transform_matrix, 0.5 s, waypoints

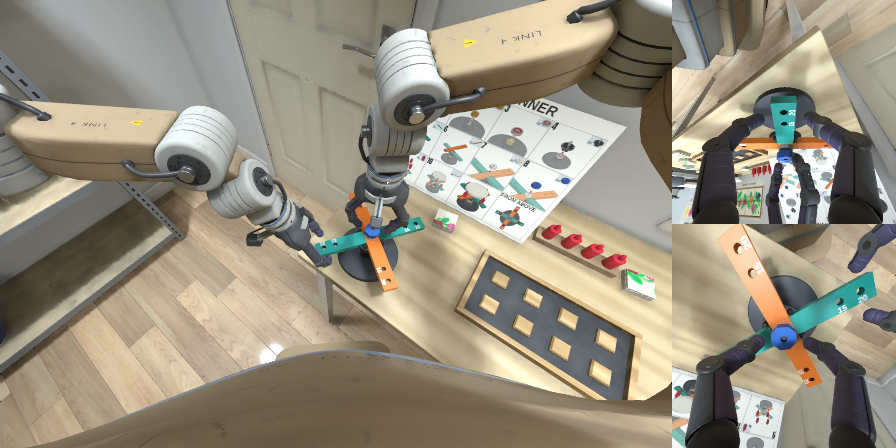R 371 -101 130, 0 0 -100, 33 95 0, 45, tips 0 -31 146, 0 30 147. L 345 7 107, 10 -42 -90, 97 23 0, 46, tips 0 31 146, 0 -31 147. Base. Camera 90 -4 586, 54 -3 -84, -6 -100 0
right matrix: -0.946 0.325 -0.001 0.371 0.325 0.946 -0.004 -0.101 0.000 -0.005 -1.000 0.130; gripper: 0.045; thumb: 0.000 -0.031 0.146; index: 0.000 0.030 0.147
left matrix: -0.213 0.972 0.099 0.345 0.878 0.235 -0.417 0.007 -0.429 -0.002 -0.903 0.107; gripper: 0.046; thumb: 0.000 0.031 0.146; index: 0.000 -0.031 0.147
base: 0.000 0.000 0.000

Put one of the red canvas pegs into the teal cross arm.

right matrix: -0.931 0.366 0.001 0.371 0.366 0.931 -0.003 -0.113 -0.002 -0.002 -1.000 0.259; index: 0.000 0.031 0.146
left matrix: -0.410 0.907 0.100 0.360 0.877 0.422 -0.230 0.097 -0.251 -0.006 -0.968 0.136; gripper: 0.047; index: 0.000 -0.032 0.147
